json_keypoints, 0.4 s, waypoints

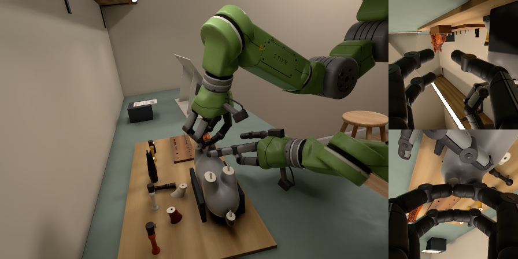R 575 -224 116, 14 -33 -93, 93 37 1, 0, tips 19 -8 130, 18 7 130, -18 5 129, -18 -5 129. L 493 -216 80, 37 -90 -22, 93 36 7, 21, tips 18 4 145, 18 -33 147, -18 -33 146, -18 107 125. Base. Camera 733 260 359, -24 -89 -38, -94 31 -12
{"right": {"points": [559.0, -184.2, 228.6, 566.2, -227.3, 116.4, 584.8, -219.9, 116.6], "thumb": [19.0, -7.5, 129.7], "index": [18.4, 7.4, 130.1], "middle": [-18.4, 5.2, 128.9], "ring": [-18.4, -4.9, 129.1]}, "left": {"points": [448.9, -107.1, 105.8, 512.4, -208.1, 81.0, 474.1, -223.0, 78.0], "thumb": [18.4, 4.3, 145.1], "index": [18.4, -32.9, 146.8], "middle": [-18.4, -32.8, 146.5], "ring": [-18.4, 107.1, 124.7]}, "base": [0.0, 0.0, 0.000]}

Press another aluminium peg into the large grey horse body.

{"right": {"points": [561.3, -182.4, 228.8, 566.1, -227.0, 116.9, 587.7, -218.5, 116.8], "thumb": [19.2, -10.5, 129.4], "index": [18.4, 8.8, 130.2], "middle": [-18.4, 8.0, 129.1], "ring": [-18.4, -7.8, 129.5]}, "left": {"points": [449.1, -105.7, 94.0, 511.6, -206.6, 66.7, 472.9, -222.0, 66.8], "thumb": [18.4, 4.8, 145.3], "index": [18.4, -33.0, 146.7], "middle": [-18.4, -33.1, 146.7], "ring": [-18.4, 106.5, 125.3]}, "base": [-0.2, -0.2, 0.000]}
